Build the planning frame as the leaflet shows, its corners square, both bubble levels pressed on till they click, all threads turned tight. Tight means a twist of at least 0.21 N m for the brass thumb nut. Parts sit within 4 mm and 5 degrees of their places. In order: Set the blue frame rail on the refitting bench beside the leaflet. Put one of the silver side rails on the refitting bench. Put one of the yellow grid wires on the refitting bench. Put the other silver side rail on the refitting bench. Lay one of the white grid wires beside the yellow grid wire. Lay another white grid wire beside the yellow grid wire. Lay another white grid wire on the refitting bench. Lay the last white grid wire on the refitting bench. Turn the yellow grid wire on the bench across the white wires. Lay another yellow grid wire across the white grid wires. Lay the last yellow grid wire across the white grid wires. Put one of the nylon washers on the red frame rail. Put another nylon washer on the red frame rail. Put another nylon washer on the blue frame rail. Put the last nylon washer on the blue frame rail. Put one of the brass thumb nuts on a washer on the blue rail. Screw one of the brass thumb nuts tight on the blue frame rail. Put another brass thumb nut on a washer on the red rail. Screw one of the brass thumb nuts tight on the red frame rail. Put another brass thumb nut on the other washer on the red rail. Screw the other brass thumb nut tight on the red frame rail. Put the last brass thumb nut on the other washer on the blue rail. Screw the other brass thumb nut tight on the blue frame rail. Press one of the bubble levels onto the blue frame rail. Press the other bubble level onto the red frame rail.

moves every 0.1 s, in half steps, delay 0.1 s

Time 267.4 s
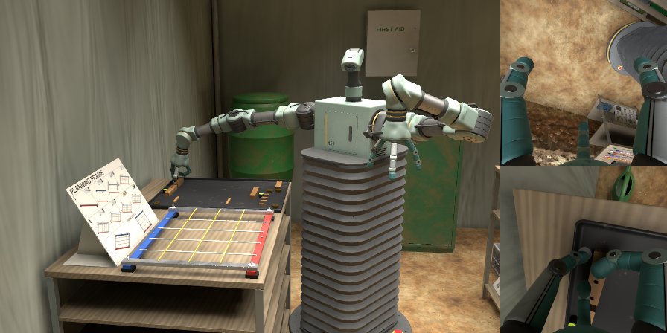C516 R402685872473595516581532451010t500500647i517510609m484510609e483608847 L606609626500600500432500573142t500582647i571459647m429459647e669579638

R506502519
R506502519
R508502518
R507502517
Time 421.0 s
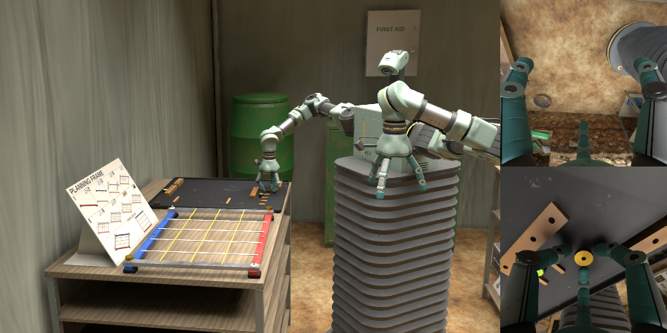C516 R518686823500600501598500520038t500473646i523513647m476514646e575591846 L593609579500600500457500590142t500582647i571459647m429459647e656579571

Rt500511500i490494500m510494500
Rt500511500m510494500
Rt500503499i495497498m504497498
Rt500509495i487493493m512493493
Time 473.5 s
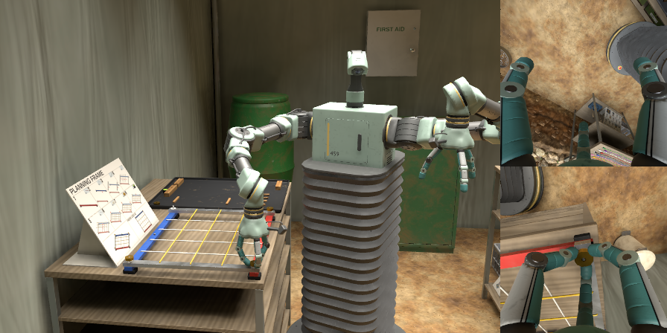C516 R499678612499600500425500434020t500483645i518505646m487513645e489598679 L640609596500600500414500550142t500582647i571459647m429459647e697579626

R501494502m526474476
hold
R501494504500518500500
R501494504500550500500m525473476
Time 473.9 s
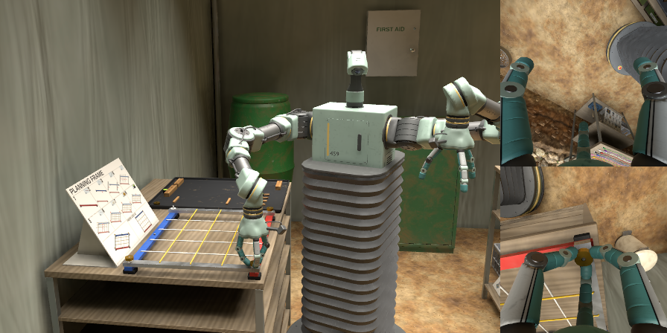C516 R499678611500600500424500435019t500482646i516509646m488512645e489598679 L640610596500600500414500550142t500582647i571459647m429459647e697579626

R501494504500564500500
R501494504500552500500
Rm524472476
hold
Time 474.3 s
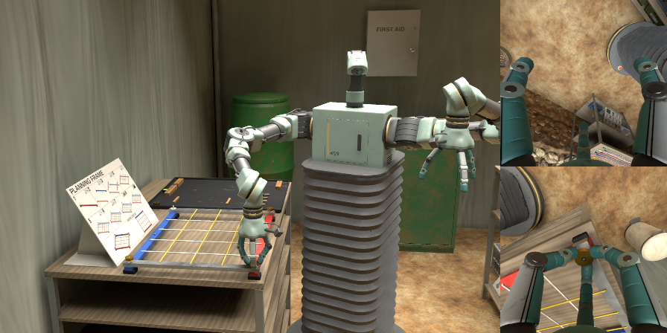C516 R499678612500600500409500458020t500482646i517508646m489513645e488598679 L640610596500600500414500550142t500582647i571459647m429459647e697579626

Ri464488475m522470476
hold
Rt501520489i473488483m520476481
Rt500507497i489497496m507492496
R501494504t500499500i500501500m499500500
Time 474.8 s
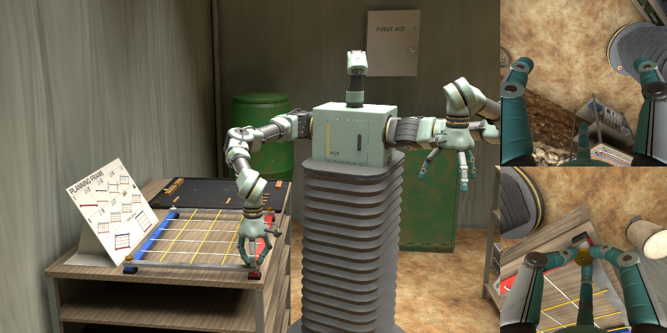C516 R499678612500600500409500460020t500482646i517507646m489513645e488598679 L640610596500600500414500550142t500582647i571459647m429459647e697579626

R501494504t500498500i501502500m498501500
Rt500497500i502502500m497501500
Rt500497499i503502499m497501499
Rt500496500i504503500m493500500
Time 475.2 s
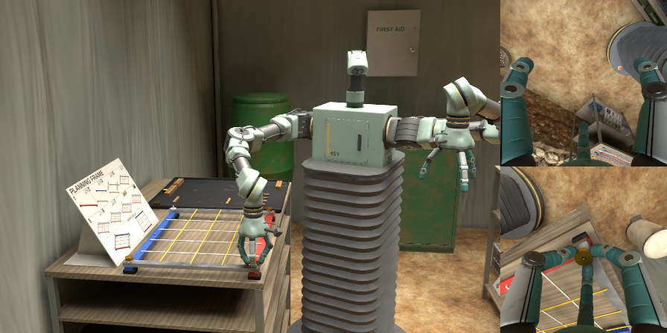C516 R499677611500600500408500460027t500478646i519509646m486516646e488598679 L640610596500600500414500550142t500582647i571459647m429459647e697579626

Ri503503500m493498500
R499496504m494498501
R499486504
R496472508t500495500i503503500m495501500
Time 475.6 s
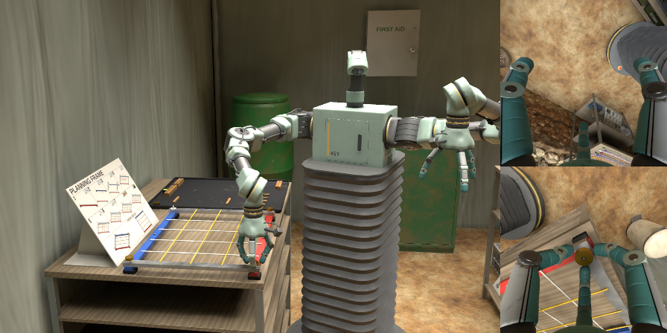C516 R499677611500600500408500460034t500475646i522512646m479514646e488598679 L640610596500600500414500550142t500582647i571459647m429459647e697579626

R488460521501504502500m496501500e482482514
R477454539501508502500i503502500
R461458567501514504500
R444466594501520504500
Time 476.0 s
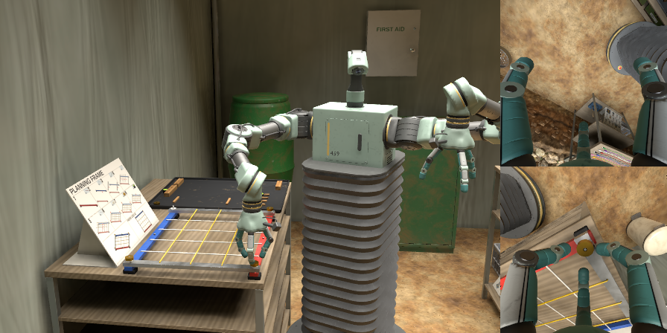C516 R498672614500600500408500462042t500470646i525514646m475515646e486595681 L640610596500600500414500550142t500582647i571459647m429459647e697579626

R427480618502524506500
R417490634502528506500
R413496642502530508500
R413498646504532507500
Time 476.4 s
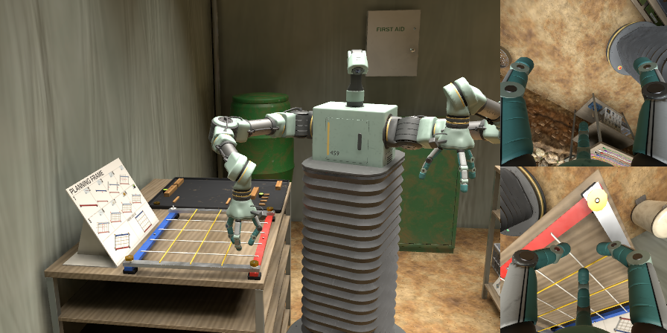C516 R488668630497600501404497473043t500470646i526515646m474515646e473590696 L640610596500600500414500550142t500582647i571459647m429459647e697579626

R413500646504532507500
R412500644502532508500
R413502646502530508500
R412500644502530508500
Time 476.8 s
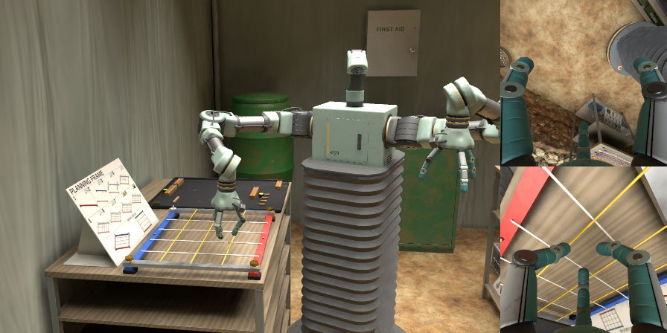C516 R474668653493600504401493491043t500470646i526515646m474515646e461588717 L640610596500600500414500550142t500582647i571459647m429459647e697579626

R411500647502530508500
R410500645501532508500
R412500644501532508500
R412500644501532508500
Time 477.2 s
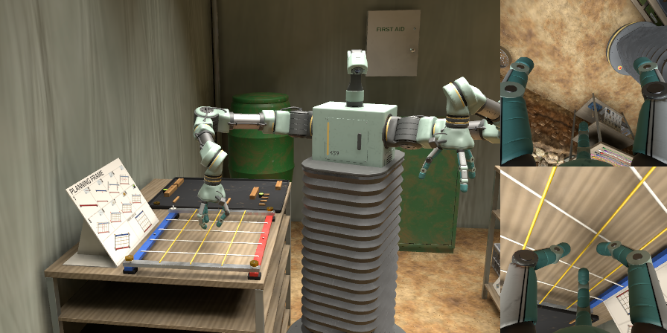C516 R459669677490599506401489508043t500470646i526515646m474515646e456588740 L640609596500600500414500550142t500582647i571459647m429459647e697579626

R412500644501530508500
R412500644501530508500
R412500644501530508500
R412500644501530510500
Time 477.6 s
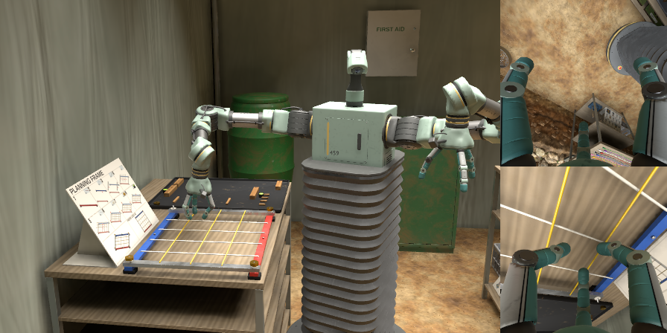C516 R445669700486599507404485525043t500470646i526515646m474515646e456590763 L640609596500600500414500550142t500582647i571459647m429459647e697579626

R412500644499530511500
R412500644499532511500
R414500643499532511500
R412500644499532511500
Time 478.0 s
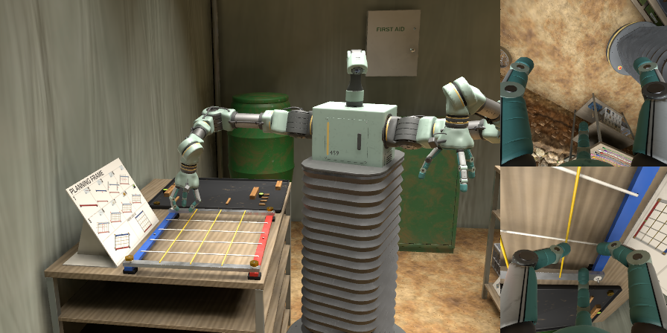C516 R430669723483598510411480541043t500470646i526515646m474515646e461595783 L640609596500600500414500550142t500582647i571459647m429459647e697579626

R414500643499530511500
R412500644497530511500e537528564
R414498643497530511500e532528553
R412498644497530511500e529524543
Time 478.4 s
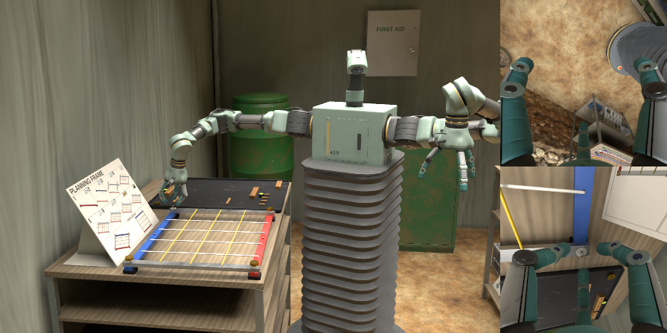C516 R416670746480597512420476556043t500470646i526515646m474515646e467599796 L640609596500600500414500550142t500582647i571459647m429459647e697579626

R414500643497530511500e523518532
R413500642497530511500e518512522
R420502635497528511500e508506510
R427504625497526511500e500504500
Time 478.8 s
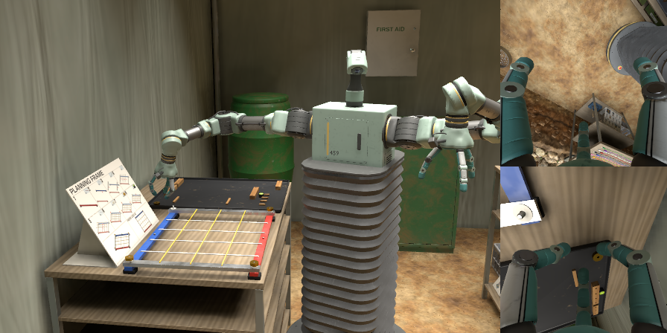C516 R402670769476596514432473569043t500470646i526515646m474515646e472603803 L640609596500600500414500550142t500582647i571459647m429459647e697579626

R440508601499520509500e495502491
R455508576498516507500
R472504545
hold
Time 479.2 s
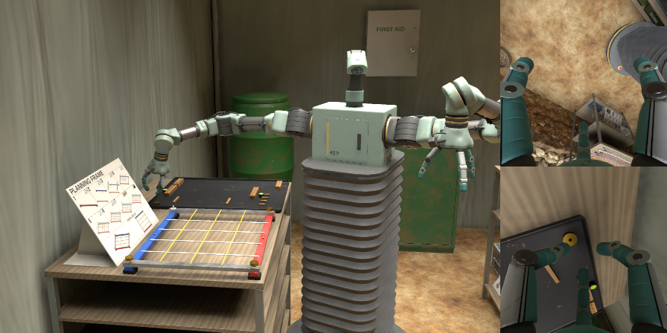C516 R391672787474595516443472577043t500470646i526515646m474515646e472604802 L640609596500600500414500550142t500582647i571459647m429459647e697579626

R499498509
hold
hold
hold
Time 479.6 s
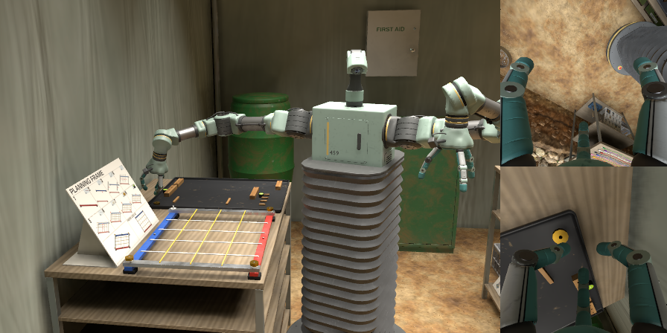C516 R389672790473595516445471578043t500470646i526515646m474515646e471604802 L640609596500600500414500550142t500582647i571459647m429459647e697579626

hold
R506498498
hold
R506498498
R504498499
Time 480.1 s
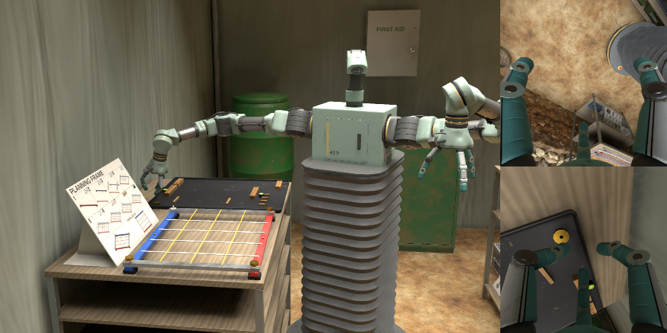C516 R390673790473595516445471578043t500470646i526515646m474515646e471604802 L640609596500600500414500550142t500582647i571459647m429459647e697579626

hold
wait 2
R500504500
R498514501
R496524501
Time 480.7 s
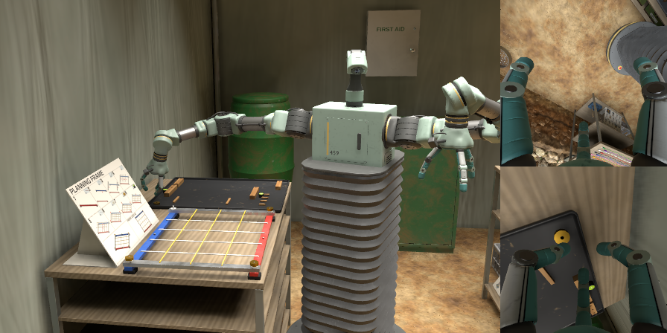C516 R390673790473595516445471578043t500470646i526515646m474515646e471604802 L640609596500600500414500550142t500582647i571459647m429459647e697579626

R496528501
R497528503
R499526503e489488485
R501522502
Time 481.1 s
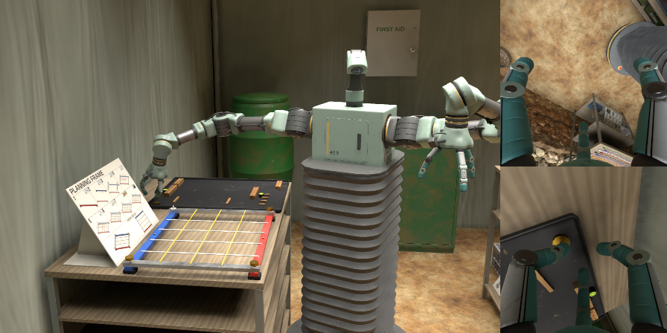C516 R388678790473595516445471578043t500470646i526515646m474515646e470603800 L640609596500600500414500550142t500582647i571459647m429459647e697579626

R503516501
R506508498
R511502501
R519500500t500499501e509496516
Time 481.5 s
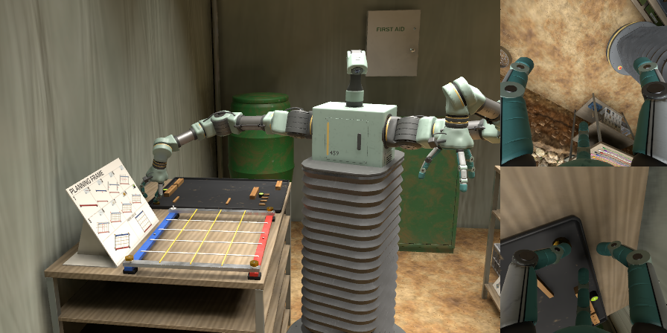C516 R389681790473595516445471578043t500471646i526515646m474515646e469602798 L640609596500600500414500550142t500582647i571459647m429459647e697579626

R525500500
R531498498
R537498497t500497501
R539498498t500496502
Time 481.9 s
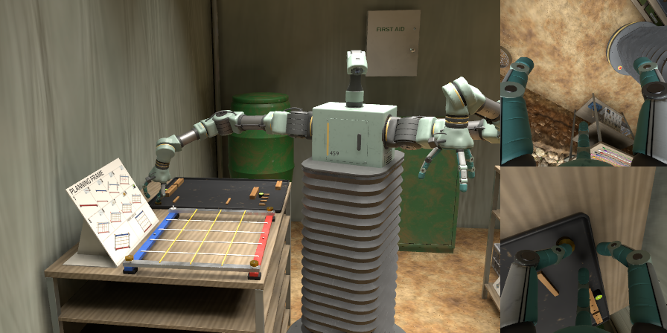C516 R392681789473595516445471578042t500473646i526515646m474515646e470602801 L640609596500600500414500550142t500582647i571459647m429459647e697579626

R543498497t500495502
R543498497
R545498496
R545498496t500494501
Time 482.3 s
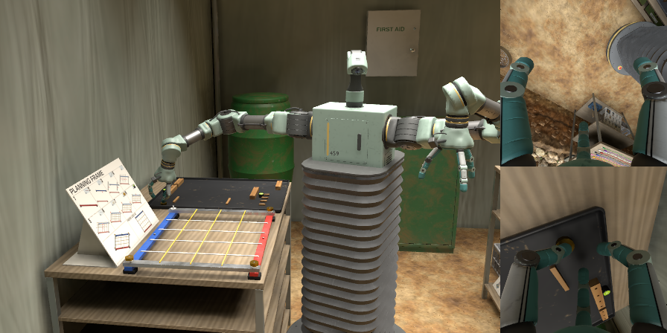C516 R398681788473595516445471578042t500472646i526515646m474515646e474602806 L640609596500600500414500550142t500582647i571459647m429459647e697579626

R545498496
R543500497
R541500495t500495501
R535500497t500496502e519506519
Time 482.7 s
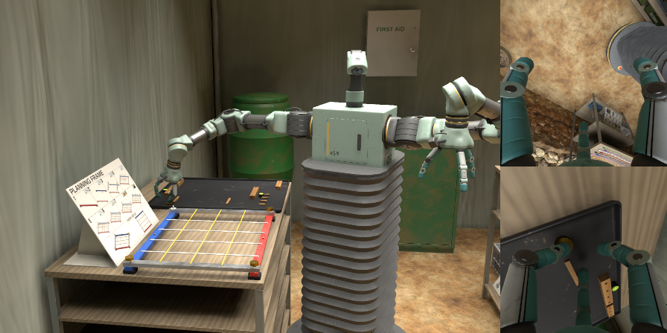C516 R405681787473595516445471578043t500470646i526515646m474515646e478602811 L640609596500600500414500550142t500582647i571459647m429459647e697579626

R530498496
R521488500
R513476500
R504464501
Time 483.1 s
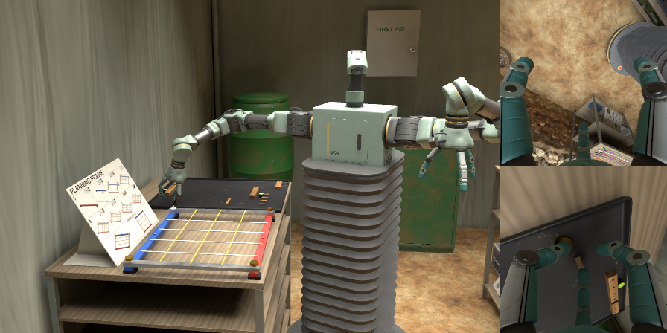C516 R409680787473595516445471578045t500468648i526515646m474515646e481603814 L640609596500600500414500550142t500582647i571459647m429459647e697579626

R503456501t500501499
R503454501t500503498
R503456501
R503468501
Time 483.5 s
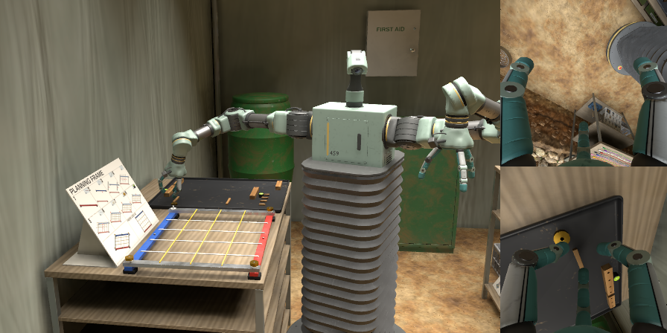C516 R409673787473595516445471578044t500469646i526515646m474515646e482600815 L640609596500600500414500550142t500582647i571459647m429459647e697579626

Rt500501500
hold
hold
hold
R508498491494496487500t500503499i497498499m503498499
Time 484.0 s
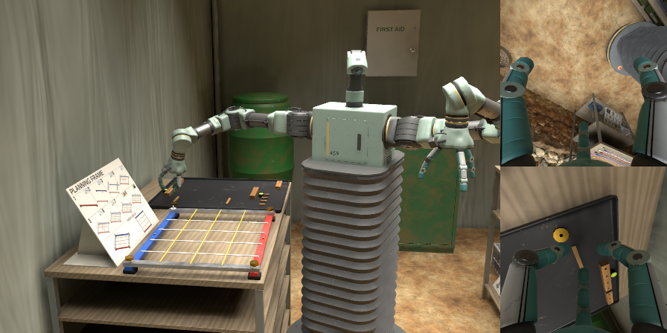C516 R409671787473595516445471578043t500470646i526515646m474515646e482600816 L640609596500600500414500550142t500582647i571459647m429459647e697579626

R513502481487492473500t500512496i485492494m514492494
R515508476481488462500t500504499i495498499m505497499e474504471
R517516474479488461500t500512496i485492494m514492494
R514524479481490468500t500495502i507504503m493504503
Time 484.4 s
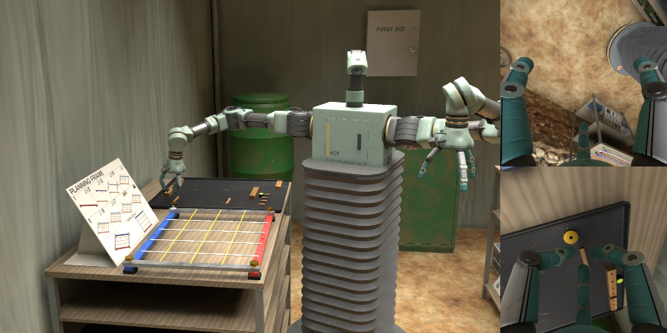C516 R411672784486599509438485577026t500477644i517510644m483510644e480599813 L640609596500600500414500550142t500582647i571459647m429459647e697579626

R512526484486492475500
R508518491t500492503
R505508496
hold
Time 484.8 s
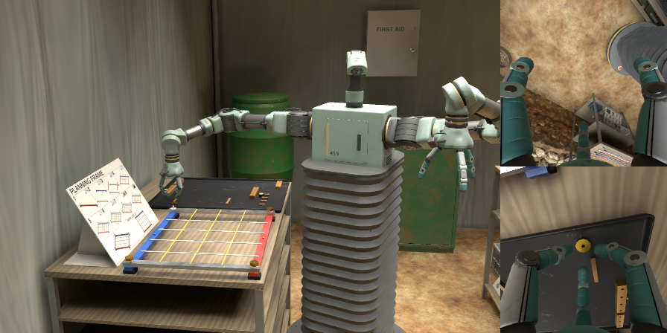C516 R413677781499600501434499575037t500473646i523513646m477513646e476601809 L640609596500600500414500550142t500582647i571459647m429459647e697579626

hold
hold
R503510501
R501522502
R501536502
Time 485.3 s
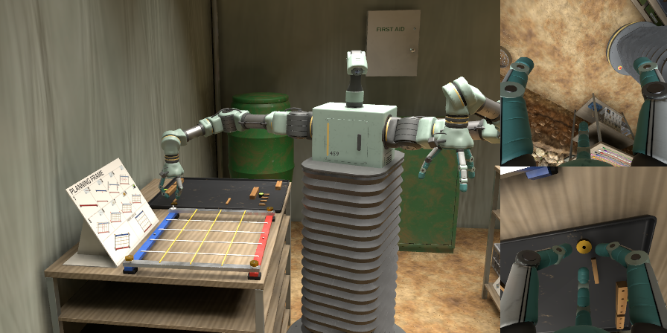C516 R413678781500600501434499575039t500473646i524514646m476514646e476601808 L640609596500600500414500550142t500582647i571459647m429459647e697579626

R500540500
R503536501
R503528501
R503516501
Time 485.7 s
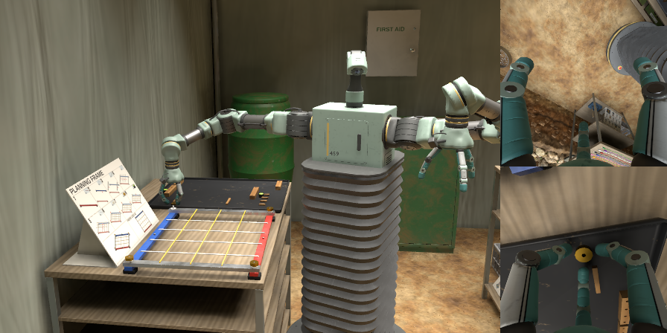C516 R413685781500600501434499575039t500473646i524514646m476514646e474601806 L640609596500600500414500550142t500582647i571459647m429459647e697579626

hold
hold
Rt500504500i497498500m503499500
Rt500512500i491494500m509495500
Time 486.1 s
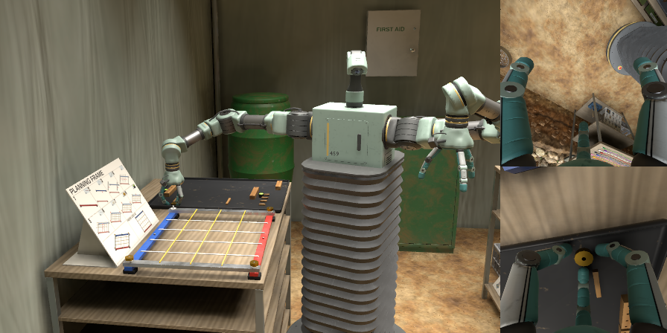C516 R413686781500600501434499575039t500473646i524514646m476514646e474601806 L640609596500600500414500550142t500582647i571459647m429459647e697579626

Ri490494500m509495500
Rt500502499i498499499m502499499
Rt500506496i490495495m509494495
Rt500515492i481489488m519489488
